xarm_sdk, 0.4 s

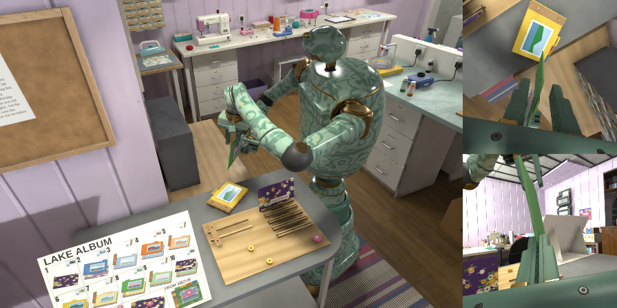R 432 4 169, 39 83 39, 86 -48 16, 1. L 482 144 299, 11 -17 -98, 87 -46 18, 26. Base. Camera 566 1094 936, -7 -81 -59, -99 13 -7
right.set_servo_cartesian([432.4, 4.3, 168.6, 22.4, -64.9, -139.9])
right.set_gripper_position(11)
left.set_servo_cartesian([482.0, 144.3, 299.0, 169.6, 5.3, 61.3])
left.set_gripper_position(203)
base.move(0.0, 0.0, 0.0)

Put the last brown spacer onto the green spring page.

right.set_servo_cartesian([429.8, 17.3, 164.8, -22.0, -65.2, -101.9])
right.set_gripper_position(3)
left.set_servo_cartesian([503.4, 184.6, 266.1, 172.1, 4.8, 70.0])
base.move(0.1, -0.1, 0.0)
